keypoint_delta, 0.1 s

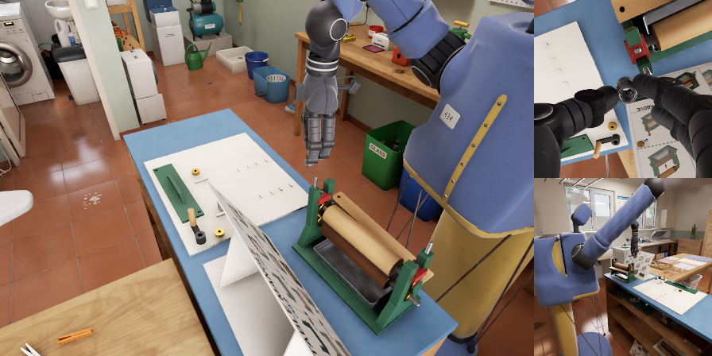R 101 422 640, -2 100 1, 13 1 -99, 22, tips 0 -16 176, 15 18 179, -15 40 178. Base. Camera 1595, 0 62 78, 100 0 0

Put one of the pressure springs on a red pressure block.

R523528483503501485503500515t500505498i500492497m500500500 B500500500
